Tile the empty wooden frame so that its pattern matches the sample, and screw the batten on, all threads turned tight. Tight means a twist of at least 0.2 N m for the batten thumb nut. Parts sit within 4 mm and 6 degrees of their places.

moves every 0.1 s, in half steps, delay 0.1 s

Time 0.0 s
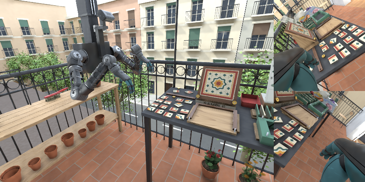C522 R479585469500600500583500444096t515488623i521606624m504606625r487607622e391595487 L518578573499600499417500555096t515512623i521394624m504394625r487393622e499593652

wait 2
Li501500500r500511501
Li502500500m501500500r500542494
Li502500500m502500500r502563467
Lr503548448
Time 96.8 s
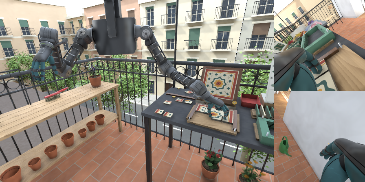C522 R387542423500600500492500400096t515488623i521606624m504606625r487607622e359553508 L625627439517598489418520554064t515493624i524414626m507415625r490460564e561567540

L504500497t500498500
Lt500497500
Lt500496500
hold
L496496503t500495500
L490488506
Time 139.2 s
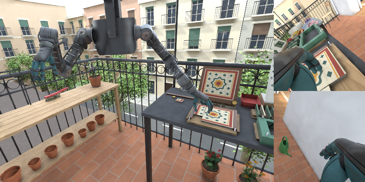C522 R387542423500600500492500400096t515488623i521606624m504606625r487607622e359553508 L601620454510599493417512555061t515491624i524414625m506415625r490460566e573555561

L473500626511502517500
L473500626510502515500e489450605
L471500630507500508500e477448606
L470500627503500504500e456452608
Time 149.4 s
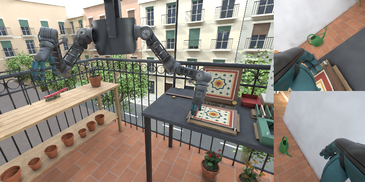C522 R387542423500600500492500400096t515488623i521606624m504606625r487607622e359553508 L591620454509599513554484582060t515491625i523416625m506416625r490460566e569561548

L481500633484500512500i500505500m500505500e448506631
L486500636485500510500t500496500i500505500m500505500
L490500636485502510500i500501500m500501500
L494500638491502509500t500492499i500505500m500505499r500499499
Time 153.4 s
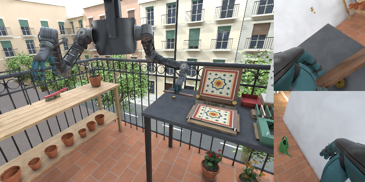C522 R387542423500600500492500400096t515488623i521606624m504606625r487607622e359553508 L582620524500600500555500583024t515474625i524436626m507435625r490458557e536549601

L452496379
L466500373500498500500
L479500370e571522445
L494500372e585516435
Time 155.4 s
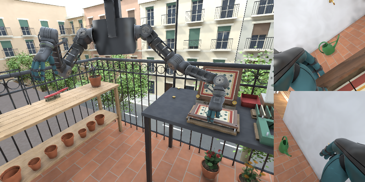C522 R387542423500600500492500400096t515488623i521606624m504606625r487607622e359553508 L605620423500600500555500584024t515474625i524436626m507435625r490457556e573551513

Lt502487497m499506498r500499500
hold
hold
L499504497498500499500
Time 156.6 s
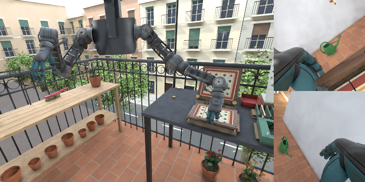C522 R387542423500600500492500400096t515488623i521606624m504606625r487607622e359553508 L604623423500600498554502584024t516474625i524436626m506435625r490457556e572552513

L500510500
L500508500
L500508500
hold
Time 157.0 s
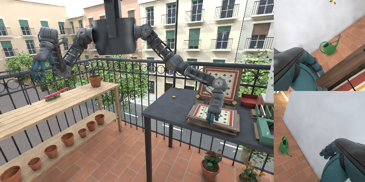C522 R387542423500600500492500400096t515488623i521606624m504606625r487607622e359553508 L604625423500600498554502584024t516474625i524436626m506435625r490457556e572552512

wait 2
L502500501
L504500502
hold
L504498502
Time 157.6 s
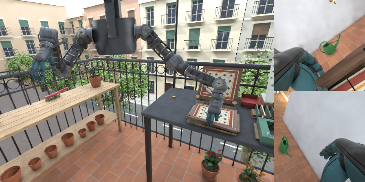C522 R387542423500600500492500400096t515488623i521606624m504606625r487607622e359553508 L605625423500600498554502584024t516474625i524436626m506435625r490457556e572552512

hold
hold
L501500498
L499500497
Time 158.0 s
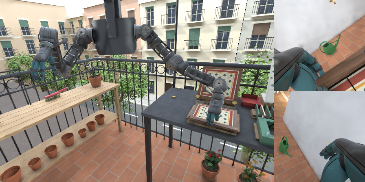C522 R387542423500600500492500400096t515488623i521606624m504606625r487607622e359553508 L605625423500600498554502584024t516474625i524436626m506435625r490457556e572552512

hold
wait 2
L500502500t501478493i498510497m500509496r500501501
L500504500t501479494
L500504500t500493499i500503499m500503499r499500500
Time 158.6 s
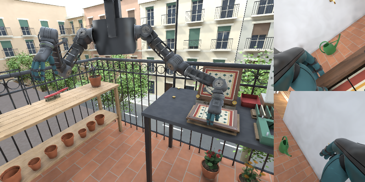C522 R387542423500600500492500400096t515488623i521606624m504606625r487607622e359553508 L605626423500600498554502584023t515473624i524435626m506435625r490457556e572552511

Lt500502500i500499500m500499500r500499499
Lt500504500i500497500m500497500
Lt500506500i500495500m500495500
Lt500507500i500492500m500493500r500502504
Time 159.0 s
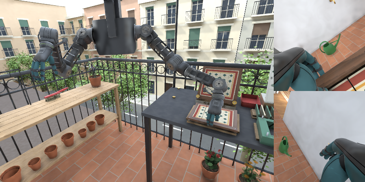C522 R387542423500600500492500400096t515488623i521606624m504606625r487607622e359553508 L605626423500600498554502584028t516476624i524433626m506433625r490456556e571552511

Li500495500m500495500r500503506
Lm500498500r500503507
L500500500t499505500i500499500m500498500r500501506
L500494500
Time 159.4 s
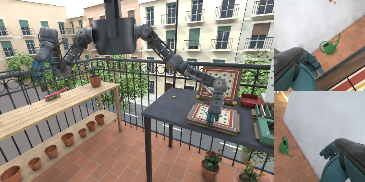C522 R387542423500600500492500400096t515488623i521606624m504606625r487607622e359553508 L605626423500600498554502584040t515481624i524427626m506427625r490460563e571552511

L500486500t499505500i500498500m500498500r500500502
L502474501t500499500r500500501
L500470500
L500480500t500497500
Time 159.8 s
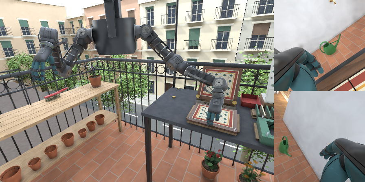C522 R387542423500600500492500400096t515488623i521606624m504606625r487607622e359553508 L605621423500600498554502584044t515484624i524425626m506425625r490460566e572552514

hold
Lt500499500
hold
L498498504
L495496522
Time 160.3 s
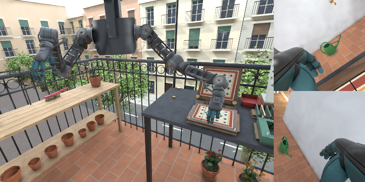C522 R387542423500600500492500400096t515488623i521606624m504606625r487607622e359553508 L605620423500600498554502584042t515482624i524425626m506425625r490460566e573552514

L488496548
L479498586502500501500
L471500614e492536629
L469500629502500501500e483528636
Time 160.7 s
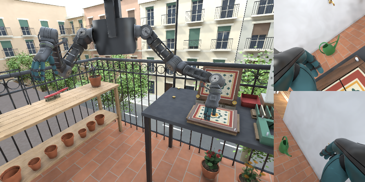C522 R387542423500600500492500400096t515488623i521606624m504606625r487607622e359553508 L601619438500600499554501584042t515482624i524425626m506425625r490460566e573558533

L468500631e476518633
L468500626502502501500e471508625
L468502626
L467502628
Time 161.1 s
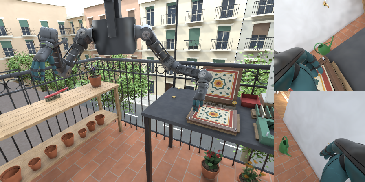C522 R387542423500600500492500400096t515488623i521606624m504606625r487607622e359553508 L595619462500600499555501584042t515482624i524425626m506425625r490460566e567560560

L469502629502500501500
L469502629
L468500626
L467500628
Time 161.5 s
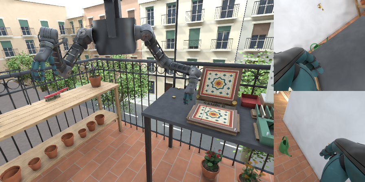C522 R387542423500600500492500400096t515488623i521606624m504606625r487607622e359553508 L589619488500600499554500584042t515482624i524425626m506425625r490460566e555557583

L467500628502502501500
L470502627
L470502623
L472506612
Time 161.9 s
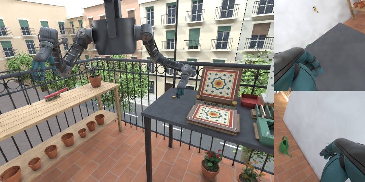C522 R387542423500600500492500400096t515488623i521606624m504606625r487607622e359553508 L583619515500600500555500584042t515482624i524425626m506425625r490460566e541548600

L477512594
L485520567e457486520
L491524543
L494518520
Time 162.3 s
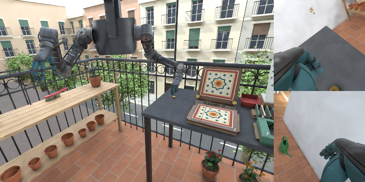C522 R387542423500600500492500400096t515488623i521606624m504606625r487607622e359553508 L578622532500600500555500583042t515482624i524425626m506425625r490460566e532544606

hold
hold
hold
L504526500
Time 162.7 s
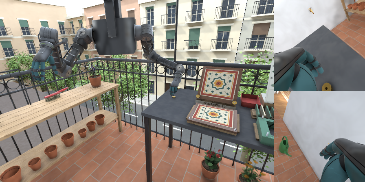C522 R387542423500600500492500400096t515488623i521606624m504606625r487607622e359553508 L578624534500600500555500583042t515482624i524425626m506425625r490460566e531544606

L506548501t500496500i500504499m500504500
L504544500t500494499i499505499m500503499
L502524501t500496500i500506500m500504500
L501510503t500489500i500511500m500512500
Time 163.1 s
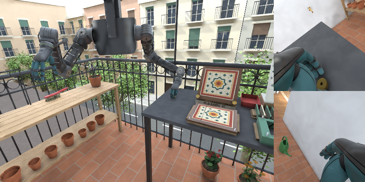C522 R387542423500600500492500400096t515488623i521606624m504606625r487607622e359553508 L578632534500600500555500583033t515477624i524430625m506428625r490460566e533547603

Li500511500
Lt500489500i500506500m500511500
Lt500499500i500501500m500501500
L500500500t501491497i499504498m499504497r500500499
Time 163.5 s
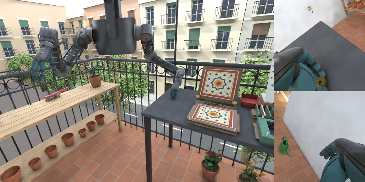C522 R387542423500600500492500400096t515488623i521606624m504606625r487607622e359553508 L578632534500600500555500583020t515472625i524438626m507436626r490460566e532547603

Lt501483494i498508497m499508495r500500497
Lt502478492i498510497m499511495
Lr500500497
L500492500i499510497m500511496r500500497
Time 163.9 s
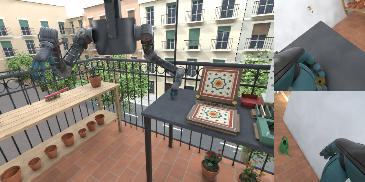C522 R387542423500600500492500400096t515488623i521606624m504606625r487607622e359553508 L578632534500600500555500583017t516470624i524438625m506437625r490460562e532547603

L501480498i498511496
L500464496500496500500m500512495r500500497
L500454487500490500500
L501452464500472500500t501480493r500499497e486492509
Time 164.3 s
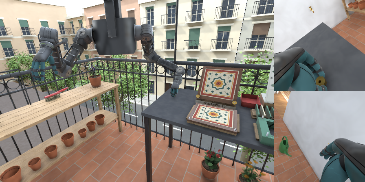C522 R387542423500600500492500400096t515488623i521606624m504606625r487607622e359553508 L579624532500600500551500586017t516470624i523439625m506437625r490460559e532545605

L503458440500454500500e489492508
L502474417500436500500e497494505
L502488403500424500500i499510497r500499499e497506496
L502496399498420499500e490526481
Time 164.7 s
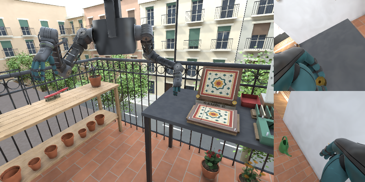C522 R387542423500600500492500400096t515488623i521606624m504606625r487607622e359553508 L579620518500600501513499599017t515470624i524439625m506437625r490458557e531545606

L503498397498420499500e481546465
L500500398498420499500r500499499e468564446
L501500396498420499500e458578425
L503500393499418497500e455584403
